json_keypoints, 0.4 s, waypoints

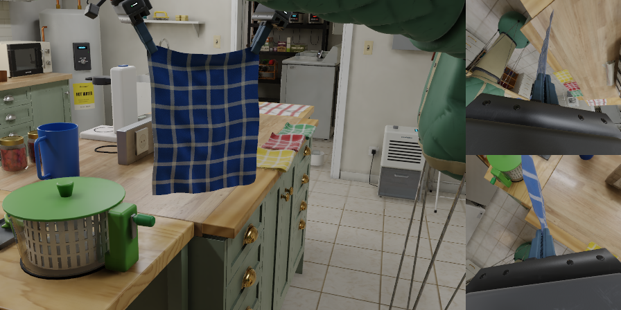R 597 -69 1328, 33 33 -88, 70 -71 0, 2. L 796 126 1333, -33 -33 -88, 70 -71 0, 2. Base. Camera 249 1114 1400, 31 -91 -28, -94 -33 2
{"right": {"points": [557.3, -108.4, 1434.3, 589.6, -61.2, 1328.2, 604.9, -76.7, 1328.2]}, "left": {"points": [835.8, 166.3, 1438.7, 803.4, 118.5, 1332.9, 788.1, 134.1, 1332.8]}, "base": [0.0, 0.0, 0.000]}

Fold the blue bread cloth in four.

{"right": {"points": [557.4, -109.8, 1434.1, 590.3, -63.1, 1328.1, 604.4, -77.4, 1328.1]}, "left": {"points": [836.0, 164.7, 1438.6, 802.9, 117.8, 1332.8, 788.9, 132.0, 1332.8]}, "base": [-4.2, -53.7, 0.001]}
